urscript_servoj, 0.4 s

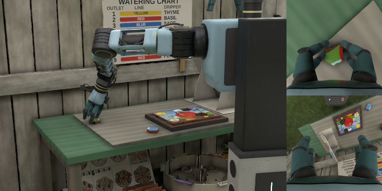R joints 147 6 -119 60 148 -104 -43, 442 -36 504, 0 0 -100, 0 100 0, 112, tips 19 -66 131, 19 66 131, -19 66 131, -19 -66 131. L joints 93 68 -125 80 -109 56 2, 493 548 36, 15 36 -92, 93 -38 0, 27, tips 19 23 129, 19 -20 129, -19 -30 131, -19 30 131. Torso joints 735. Base. Camera -1264 549 545, 96 -13 -23, -14 -99 -1
servoj([2.5644, 0.1002, -2.0712, 1.0514, 2.5752, -1.8236, -0.7502]) # right
rq_move(0) # right
set_thumb([0.019, -0.066, 0.131]) # right
set_index([0.019, 0.066, 0.131]) # right
set_middle([-0.019, 0.066, 0.131]) # right
set_ring([-0.019, -0.066, 0.131]) # right
servoj([1.6268, 1.1866, -2.1806, 1.3911, -1.9086, 0.9859, 0.0301]) # left
rq_move(194) # left
set_thumb([0.019, 0.023, 0.129]) # left
set_index([0.019, -0.020, 0.129]) # left
set_middle([-0.019, -0.030, 0.131]) # left
set_ring([-0.019, 0.030, 0.131]) # left
set_torso([0.735])
set_base([0.000, 0.000, 0.0000])

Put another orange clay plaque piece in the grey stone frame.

servoj([2.5652, 0.1015, -2.0712, 1.0533, 2.5753, -1.8232, -0.7499]) # right
servoj([1.6734, 1.2154, -2.1639, 1.4448, -1.9185, 1.0563, 0.0483]) # left
rq_move(163) # left
set_thumb([0.019, 0.028, 0.131]) # left
set_index([0.019, -0.028, 0.131]) # left
set_middle([-0.019, -0.028, 0.131]) # left
set_ring([-0.019, 0.027, 0.132]) # left
set_base([0.000, 0.000, -0.0003])
